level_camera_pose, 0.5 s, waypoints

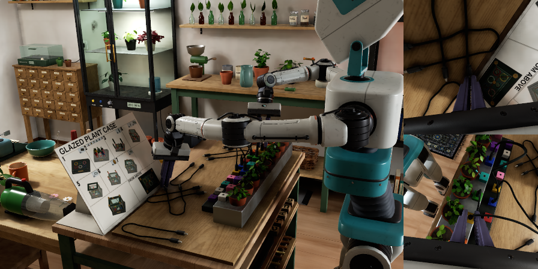R 223 604 1575, -10 89 -45, -97 0 23, 16. L -158 691 1427, -24 96 17, -94 -18 -29, 4. Base. Camera 721, -1 33 94, 100 3 0
R556651644490589455403500523016 L461673607476596517406482471004 B500500500

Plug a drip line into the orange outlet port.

R556650644490589455403501523017 L461672607476596517406482471000
